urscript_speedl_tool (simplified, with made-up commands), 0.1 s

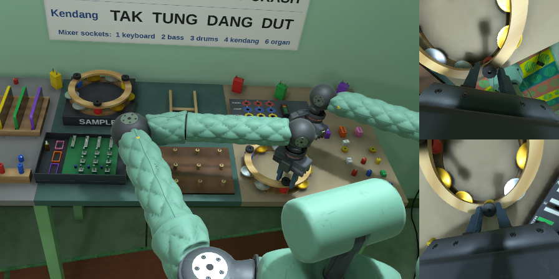R 428 1117 1226, -17 98 -13, -62 0 79, 30. L 359 1120 1060, 0 100 0, 77 0 -64, 39. Base. Camera 1166, 7 67 74, 100 -10 0

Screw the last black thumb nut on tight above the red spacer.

right: speedl(in_tool([0.000, 0.000, 0.000, 0.00, 0.00, 0.00]), a=5)
right: rq_move(192)
left: speedl(in_tool([0.000, 0.000, 0.000, 0.00, 0.00, -1.94]), a=5)
left: rq_move(164)
set_base([0.000, 0.000, 0.00])
